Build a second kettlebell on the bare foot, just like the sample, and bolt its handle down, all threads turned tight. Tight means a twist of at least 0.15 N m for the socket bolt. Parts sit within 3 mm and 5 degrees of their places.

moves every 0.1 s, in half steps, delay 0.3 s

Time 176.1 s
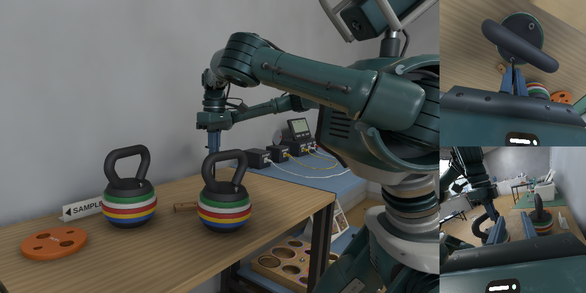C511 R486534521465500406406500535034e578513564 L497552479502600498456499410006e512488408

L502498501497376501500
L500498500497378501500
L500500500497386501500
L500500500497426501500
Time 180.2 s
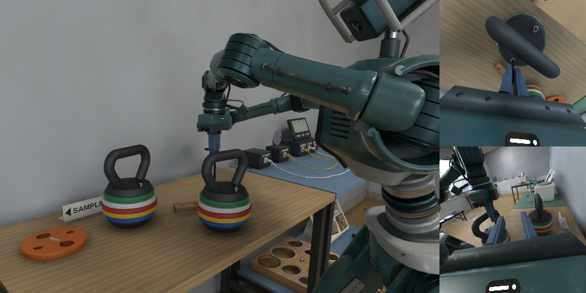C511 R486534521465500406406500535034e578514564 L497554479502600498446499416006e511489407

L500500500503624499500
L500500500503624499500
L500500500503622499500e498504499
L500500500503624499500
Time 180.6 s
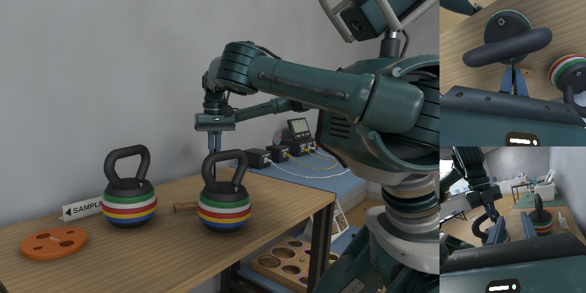C511 R486534521465500406406500535034e578514564 L497554479502600498401501490006e510493407

L500502500503624499500
L500500500503622499500
L500500500503622499500
L500500500503624499500
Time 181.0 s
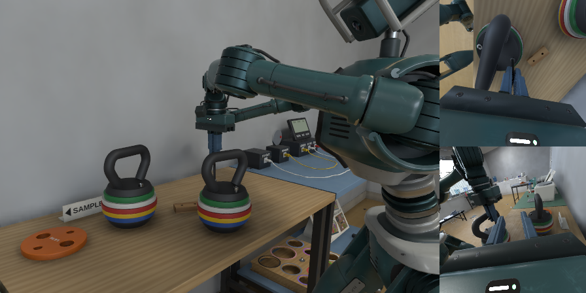C511 R486534521465500406406500535034e578513564 L497554479502600498429503570006e510494407

L500500500503624499500
L498500499503624499500
L498502499503624499500
L500500500503616499500
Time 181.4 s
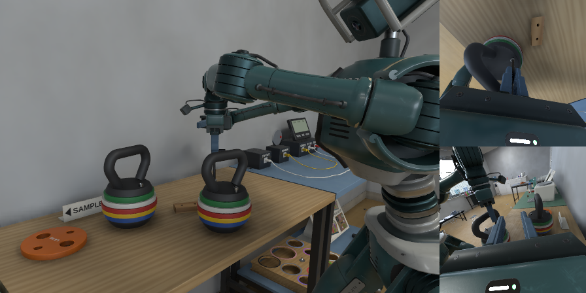C511 R486534521465500406406500535034e578513564 L497554479502600498509502600006e509497406

L500494500502574501500
L500490500500522500500
L500490500499456502500
L502496501497406501500
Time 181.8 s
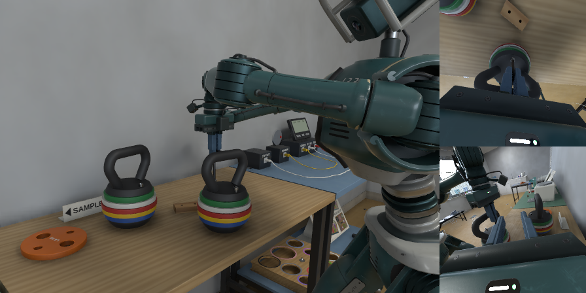C511 R486534521465500406406500535034e578513564 L497554479502600498580499560006e508499406

L502500501497382501500
L499500502497376501500
L499500502497378501500
L500500500497376501500e504484502
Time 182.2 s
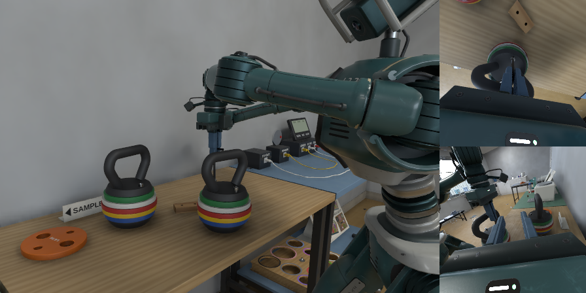C511 R486534521465500406406500535034e578513564 L497553479502600498551501586006e509498406

L500500500499376502500
L500498500499378502500
L500500500497378501500
L497500501497376501500
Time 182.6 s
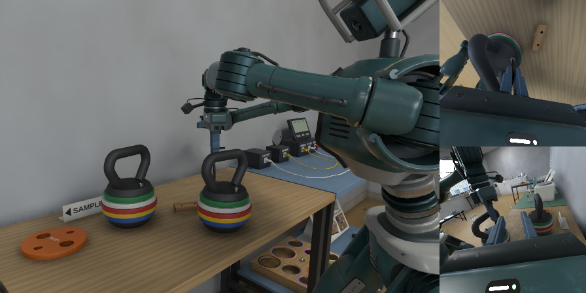C511 R486534521465500406406500535034e578514564 L497553479502600498465503594006e509496407

L499500502497378501500
L498500499497376501500
L500500500497376501500
L498500499496376503500
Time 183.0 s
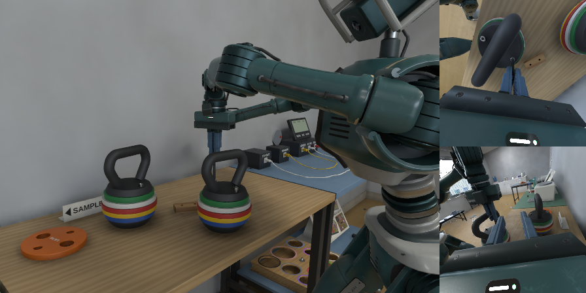C511 R486534521465500406406500535034e578514564 L497553479502600498406503533006e510493407

L500500500496378503500
L501500498497376501500e507478504
L501498498497376501500
L501498498497376501500
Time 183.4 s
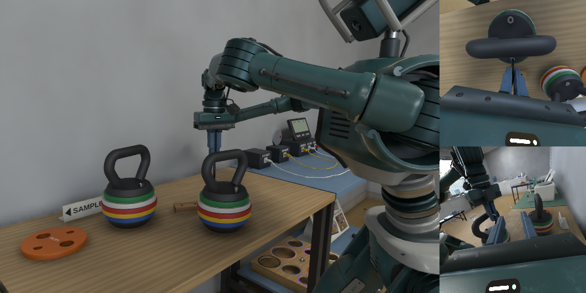C511 R486534521465500406406500535034e578514564 L497553479502600498415500448006e511491407

L500500500496376503500
L500502500497378501500
L500500500497378501500
L501500498497376501500
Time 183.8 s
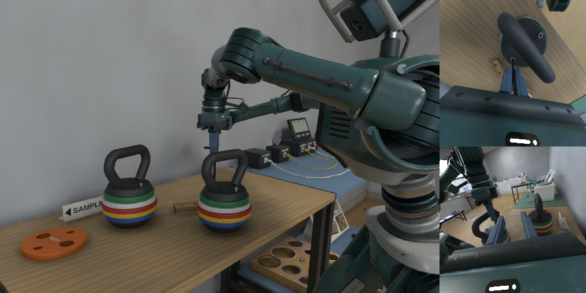C511 R486534521465500406406500535034e578513564 L497552479502600498488498401006e512487408

L501498498496376503500
L501500498496384503500
L500500500499428502500
L502502501500472500500
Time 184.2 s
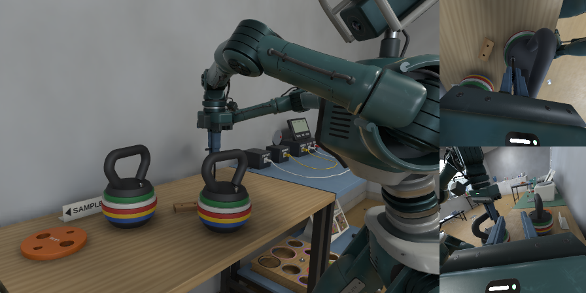C511 R486534521465500406406500535034e578513564 L497553479502600498569497428006e514483409

L500504500
L500508500
hold
L500506500
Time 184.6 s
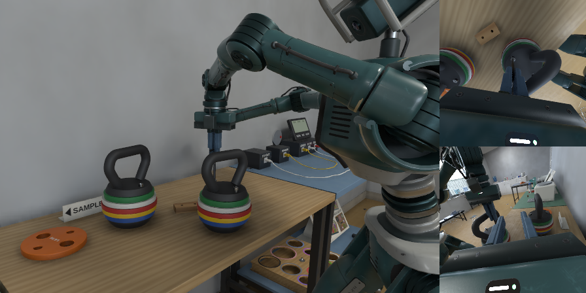C511 R486534521465500406406500535034e578513564 L497553479502600498593498464006e516480410

hold
hold
L500502500
L500496500
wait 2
L501504503
L499508502
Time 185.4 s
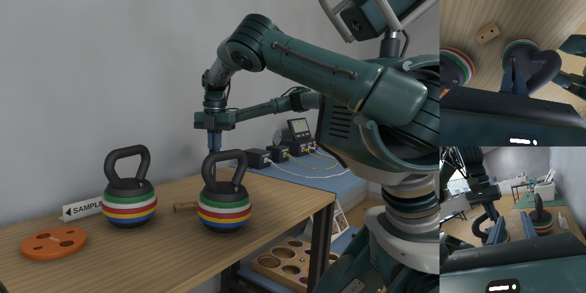C511 R486534521465500406406500535034e578514564 L497553479502600498593498464006e516481410

L500508500
hold
hold
hold
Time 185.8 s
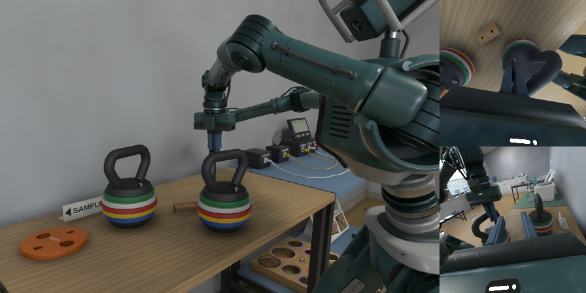C511 R486534521465500406406500535034e578513564 L497554479502600498593497464006e516481410

L500500500501550498500
L500502500501598498500
L500502500503620499500
L500502500503622499500
L500502500503624499500
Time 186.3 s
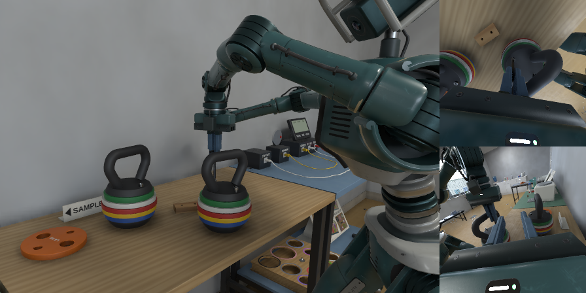C511 R486534521465500406406500535034e578513564 L497554479502600498588497452006e515482410

L499502502504624497500
L499502502504624497500
L499502502503622499500
L499502502503622499500
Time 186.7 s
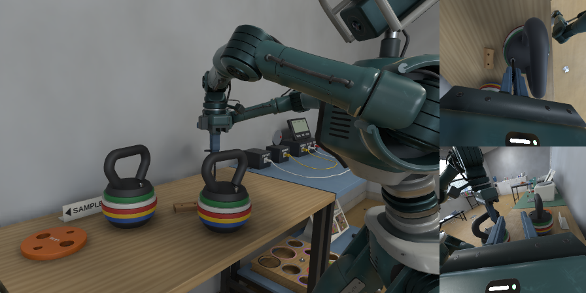C511 R486534521465500406406500535034e578513564 L497554479501600498520498402006e513486408

L499502502503624499500e496510498
L499500502503624499500
L500500500503624499500
L500500500504624497500
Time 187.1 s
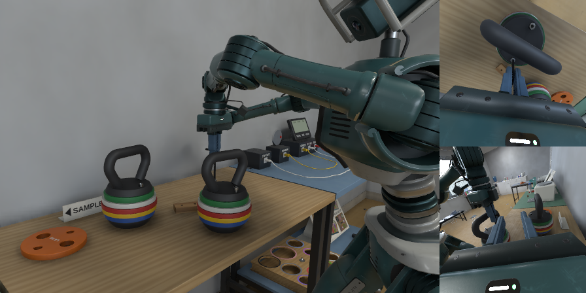C511 R486534521465500406406500535034e578513564 L497554479502600498437499423006e511490408

L500500500504624497500
L500500500503624499500
L500500500503622499500
L500500500503622499500
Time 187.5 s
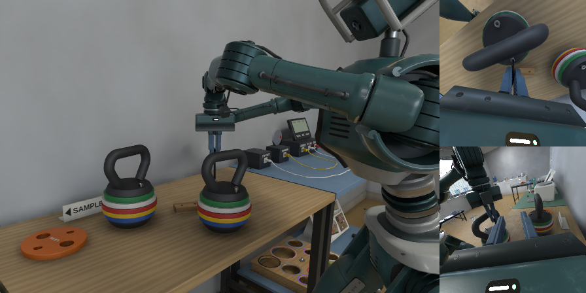C511 R486534521465500406406500535034e578513564 L497554479502600498400502500006e510493407

L500500500504622497500
L500500500504622497500
L500500500503624499500
L500500500503626499500
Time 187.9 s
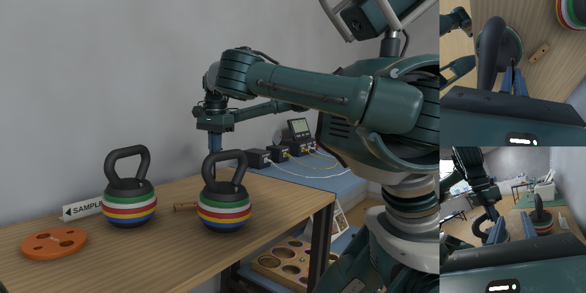C511 R486534521465500406406500535034e578513564 L497554479502600498437503578006e509496407

L500500500503624499500
L500500500503624499500
L500500500503614499500
L500494500503574499500
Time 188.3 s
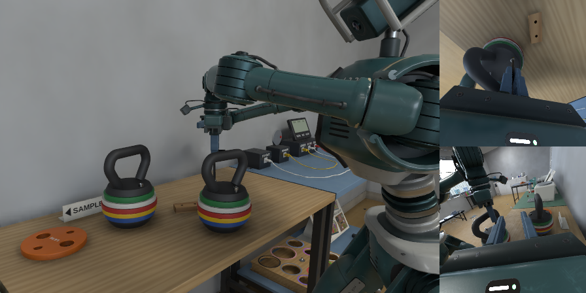C511 R486534521465500406406500535034e578513564 L497554479502600498520502598006e509498406

L500490500500520500500
L500490500500456500500
L501496503497406501500
L499500502497382501500
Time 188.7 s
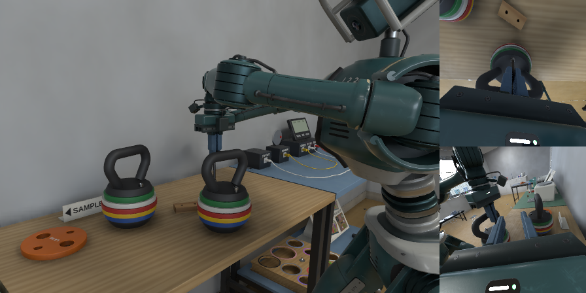C511 R486534521465500406406500535034e578513564 L497554479502600498582500557006e508500406

L502500501497376501500e504482502
L500500500499378502500
L500500500497378501500
L500500500497376501500
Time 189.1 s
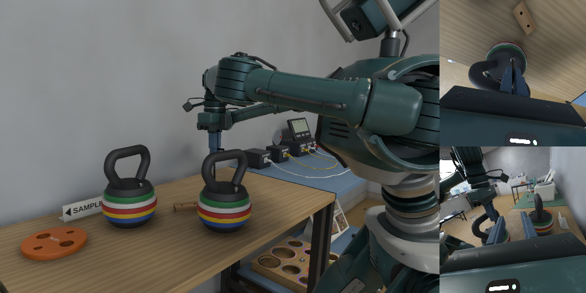C511 R486534521465500406406500535034e578513564 L497553479502600498541501591006e509498407

L500500500497376501500
L499500502496378503500
L497500501497378501500
L498500499497378501500
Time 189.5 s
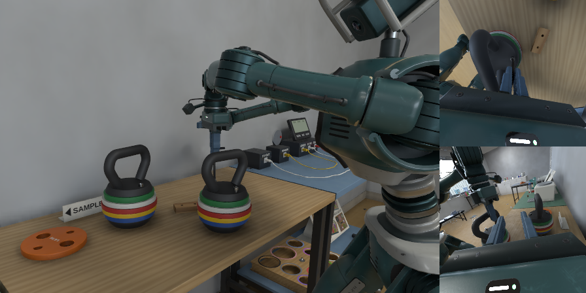C511 R486534521465500406406500535034e578513564 L497553479502600498455503589006e509495407

L498498499497376501500
L500500500496376503500
L500500500496378503500
L500500500499378502500
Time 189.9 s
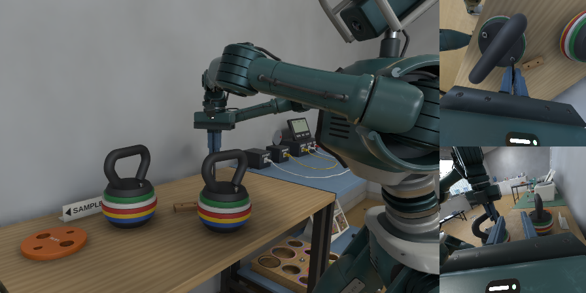C511 R486534521465500406406500535034e578513564 L497553479502600498403503522006e510493407

L498500499499376502500
L499498497497378501500e507478504
L501500498497376501500
L502500501497378501500
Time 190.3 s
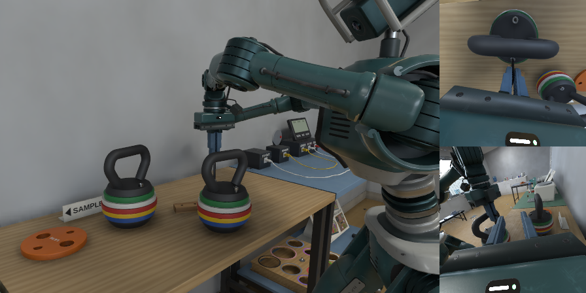C511 R486534521465500406406500535034e578513564 L497553479502600498422500438006e511490407

L503500499497376501500
L500498500497376501500
L501500498497378501500
L500500500497378501500
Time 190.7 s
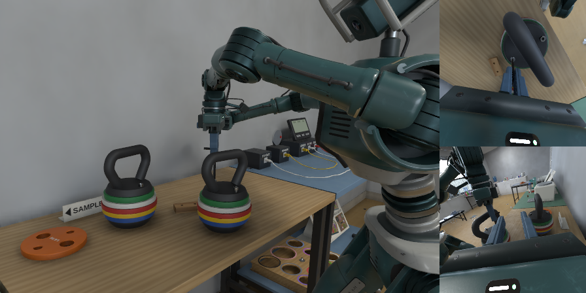C511 R486534521465500406406500535034e578513564 L497553479502600498498498400006e512486408

L501500498497384501500
L500500500497426501500
L500502500498472499500
L500506500
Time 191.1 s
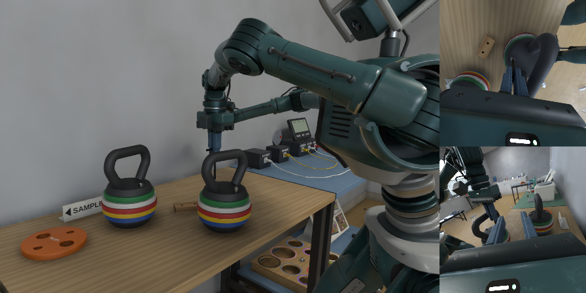C511 R486534521465500406406500535034e578513564 L497553479502600498576497435006e514482409

L500508500500500500500
L500506500
hold
hold
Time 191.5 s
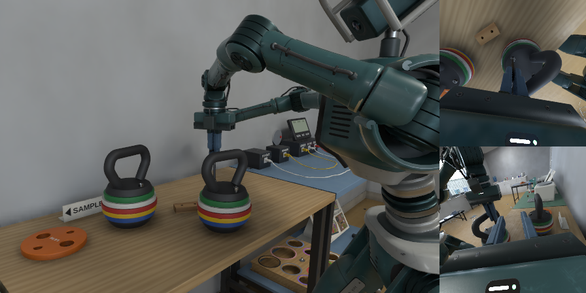C511 R486534521465500406406500535034e578513564 L497553479502600498593497464006e515481410

hold
L500500500500550500500
L500502500503598499500
L500502500504620497500
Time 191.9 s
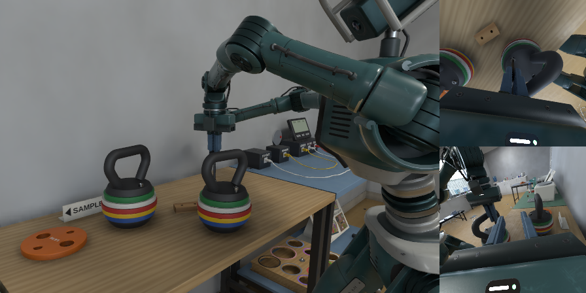C511 R486534521465500406406500535034e578513564 L497554479502600498593497464006e515481410

L500502500504622497500
L499502502503622499500
L499502502503622499500
L499502502503624499500e495514497
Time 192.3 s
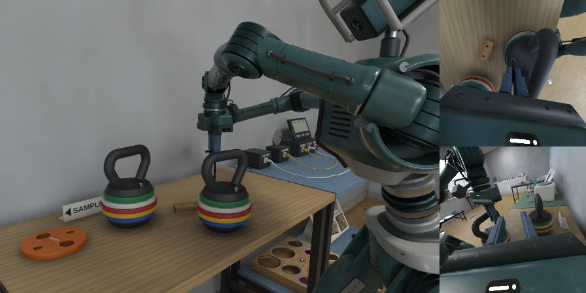C511 R486534521465500406406500535034e578513564 L497554479502600498550497414006e514484409

L499502502504624497500
L499500502503624499500
L499500502503622499500
L500500500504622497500
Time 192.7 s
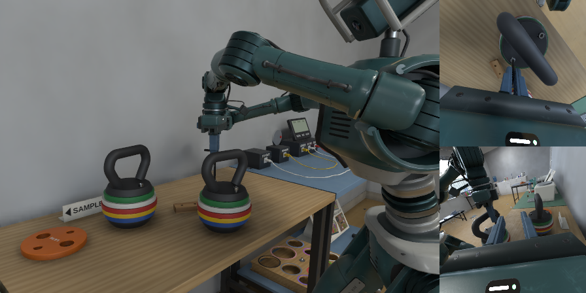C511 R486534521465500406406500535034e578513564 L497554479502600498465498406006e512488408

L500500500504622497500
L500500500503624499500
L500500500503624499500
L500500500504622497500
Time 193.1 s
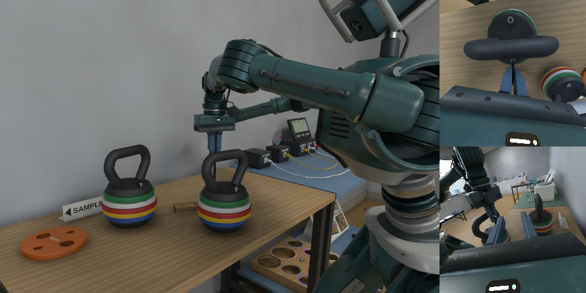C511 R486534521465500406406500535034e578513564 L497554479502600498406501467006e511492408

L500500500504624497500
L500500500503624499500
L500500500503622499500
L500500500503624499500
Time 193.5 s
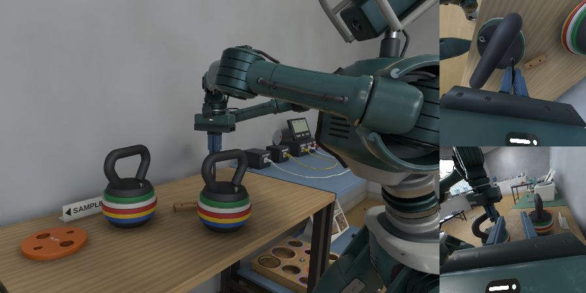C511 R486534521465500406406500535034e578513564 L497554479502600498415503553006e510495407

L500500500503622499500
L500500500503624499500
L500500500504624497500
L500500500504624497500
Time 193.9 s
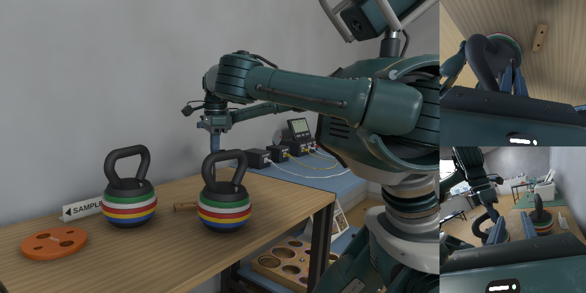C511 R486534521465500406406500535034e578513564 L497554479502600498487503599006e509497407

L500500500503616499500
L500494500502574501500
L500490500500522500500
L500490500500456500500e502484501
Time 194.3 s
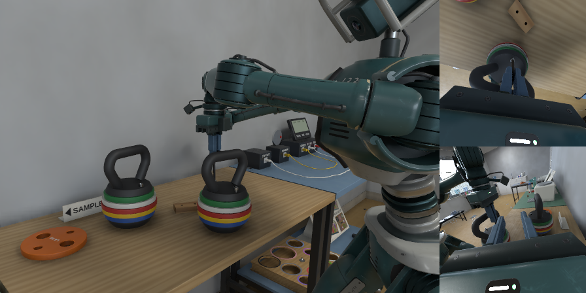C511 R486534521465500406406500535034e578513564 L497554479502600498569500573006e509499406

L501496503499406502500
L499500502497382501500
L502500501497378501500
L500500500497378501500
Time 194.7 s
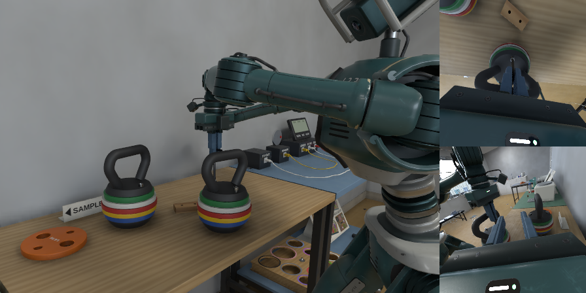C511 R486534521465500406406500535034e578513564 L497553479502600498568500573006e509499406

L500500500497376501500
L499500502497376501500
L500500500497376501500
L500500500497376501500
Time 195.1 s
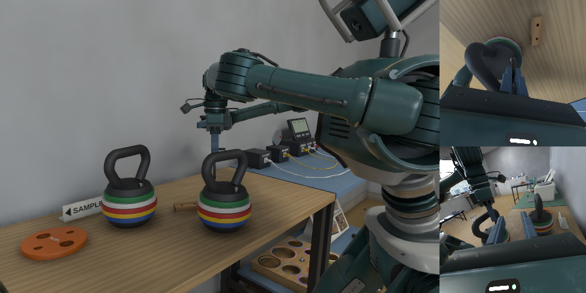C511 R486534521465500406406500535034e578514564 L497553479502600498487502599006e509496407

L498500499496378503500
L497500501496376503500
L498498499498376504500
L500498500499376502500e504480500
